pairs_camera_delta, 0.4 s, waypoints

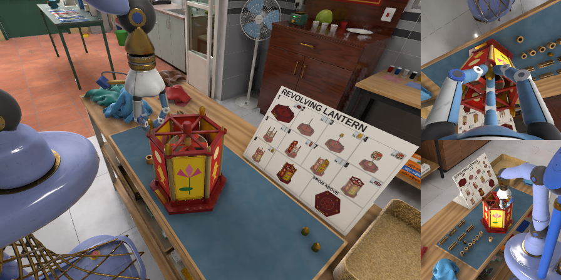R -161 -45 586, -6 81 59, 29 -55 78, 12, tips 0 -15 146, 11 6 146, -12 6 146. Base. Camera 1396, 4 -79 -62

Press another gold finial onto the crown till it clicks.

position x=-1 y=+9 z=+6 rotation rx=+0.1 ry=+0.0 rz=+0.0 grip=-12 thumb thumb_x=+0 thumb_y=+11 thumb_z=-5 index index_x=-13 index_y=-8 index_z=-8 middle middle_x=+12 middle_y=-9 middle_z=-7 | base forward=+0 left=+1 turn_left=+0.0
